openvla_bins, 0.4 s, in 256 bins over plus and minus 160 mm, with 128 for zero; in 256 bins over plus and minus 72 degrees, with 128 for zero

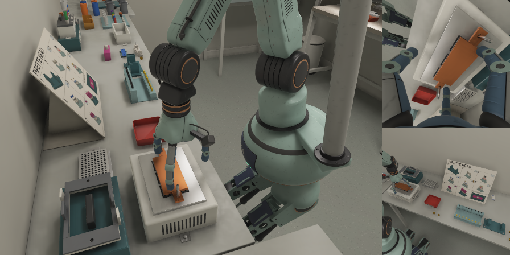R -32 85 689, 0 81 59, -95 18 -25, 126, tips 0 -68 147, 62 36 147, -63 36 147. Base. Camera 587, 0 -81 -59

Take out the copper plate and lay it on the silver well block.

128 128 128 128 128 128 203 128 161 128 135 132 125 121 132 125 128 128 128
